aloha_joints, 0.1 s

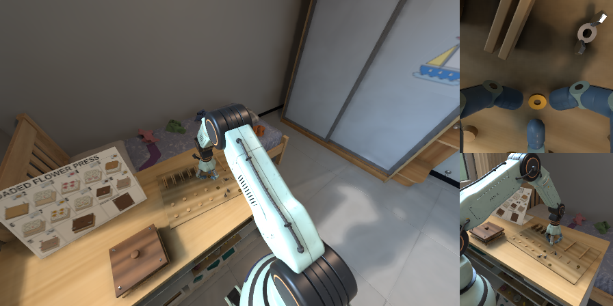R joints 8 52 83 2 40 92, 558 -83 14, -1 0 -100, -19 -98 0, 28, tips 0 -22 133, 19 11 132, -19 11 132. Torso joints 295. Base. Camera 37 161 751, 57 -43 -70, -60 -80 0
[0.142, 0.900, 1.444, 0.026, 0.697, 1.599, 0.20, 0.000, -0.022, 0.133, 0.019, 0.011, 0.132, -0.019, 0.011, 0.132, 0.295, 0.000, 0.000, 0.000]

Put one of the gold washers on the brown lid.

[0.141, 0.920, 1.438, 0.027, 0.682, 1.598, 0.20, 0.000, -0.022, 0.133, 0.019, 0.011, 0.132, -0.020, 0.011, 0.132, 0.295, 0.000, 0.000, 0.000]
